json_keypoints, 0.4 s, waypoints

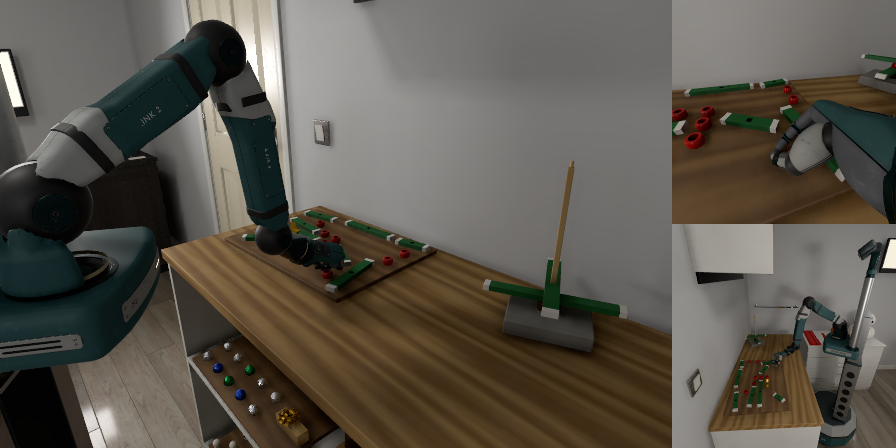R 474 363 848, 4 64 -76, 100 -5 0, 0, tips 16 36 122, 17 52 122, 7 43 71. Base. Camera 364 -595 1322, 13 93 -35, 99 -16 -4
{"arm": {"points": [470.2, 285.3, 939.8, 464.5, 363.1, 848.0, 484.5, 362.0, 848.0], "thumb": [15.9, 36.3, 121.8], "index": [17.0, 52.5, 121.8], "middle": [6.8, 43.3, 71.1]}, "base": [0.0, 0.0, 0.000]}

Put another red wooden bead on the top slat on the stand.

{"arm": {"points": [490.8, 267.4, 987.7, 487.7, 345.5, 895.9, 510.5, 343.1, 895.9], "thumb": [15.0, 33.6, 123.4], "index": [15.8, 57.2, 124.3], "middle": [5.8, 43.5, 73.7]}}
